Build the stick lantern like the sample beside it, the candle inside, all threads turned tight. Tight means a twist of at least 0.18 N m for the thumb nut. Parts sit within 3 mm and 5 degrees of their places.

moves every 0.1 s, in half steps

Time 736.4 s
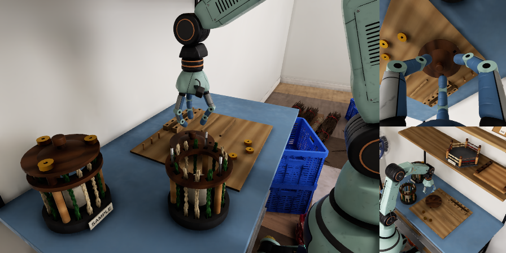C528 R501575406500600500405500530046t500469647i527515647m473516646e570475370

R498554568502490502500
R497542548
R497528528502496500500
R500514514
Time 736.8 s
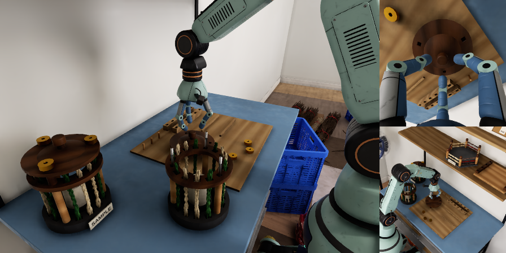C528 R501585418500600500403500525046t500469647i527515647m473516646e564479375

R500506504
hold
hold
R500516498
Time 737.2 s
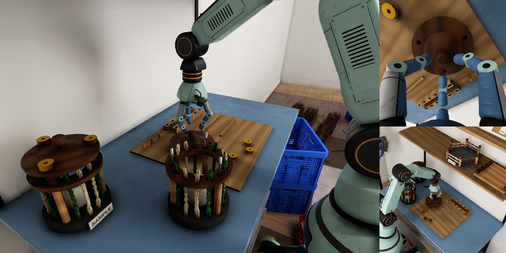C528 R501585418500600501403499524046t500469647i527515647m473516646e563479376

R502532496498500502500
R500536498
R500530500
R500518500
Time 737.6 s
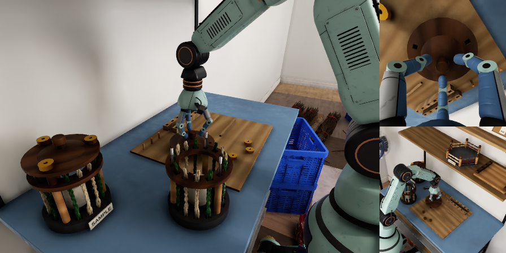C528 R501592418499600500403499524046t500469647i527515647m473516646e561481378

hold
R500500500
Rt500513500i490494500m510494500
hold
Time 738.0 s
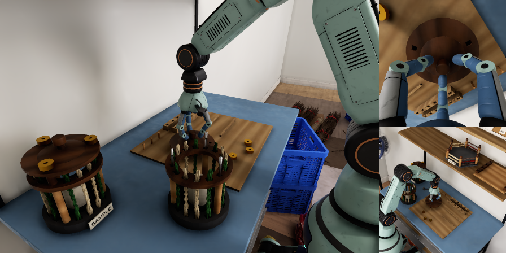C528 R501593418499600500403499524035t500476647i523513647m477513647e561481378

Rt500512499i489494500m510494500
Ri495497500m504498500
Rt500500499i495497500m504498500
Rt500508496i490495495m509495495
Rt500517492i481489488m519489489
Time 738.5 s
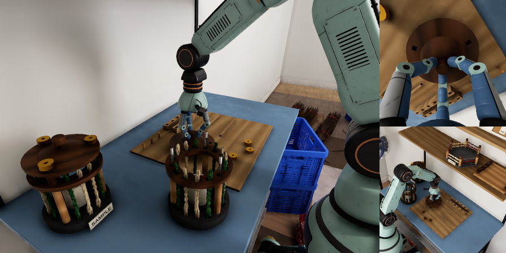C528 R501593418499600500403499524022t500482646i516509647m483510647e561481378

Rt500523488i474486481m526485482
Ri475486482
Rt500520489i476486483
hold
hold
